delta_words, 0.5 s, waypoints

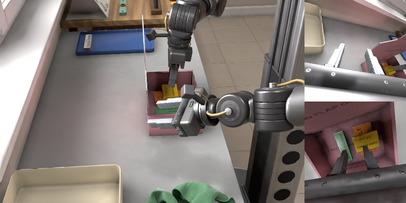R 44 667 1063, -15 99 0, 2 1 100, 37. L -1 583 772, -81 38 44, 37 -26 89, 50. Base. Camera 775, -1 58 82, 100 3 0

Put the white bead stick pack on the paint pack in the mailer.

R left 6 away 201 cw 17 close 3 L away 1 tipaway 0 B500500500
